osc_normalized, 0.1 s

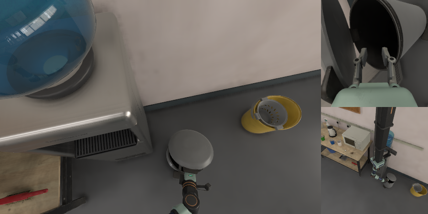R 304 -128 380, 70 10 -71, -70 -11 -71, 40. Base. Camera 253 17 1269, 34 11 -93, 31 -95 0

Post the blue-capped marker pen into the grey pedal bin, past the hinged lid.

[0.000, 0.000, 0.000, 0.000, 0.000, 0.000, 0.16, 0.000, 0.000, 0.000]
